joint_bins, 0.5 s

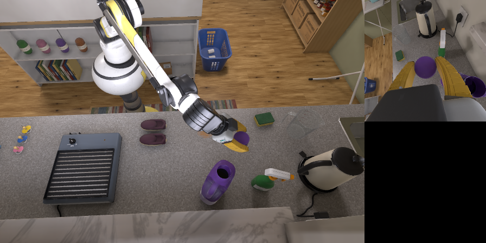R joints 58 54 103 39 69 -59, 602 -625 316, 69 0 -73, -8 -99 -8, 55. Torso joints 273. Camera 367 -916 972, 1 50 -87, 100 -4 -1

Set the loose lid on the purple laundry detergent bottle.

147 158 81 126 130 112 103 128
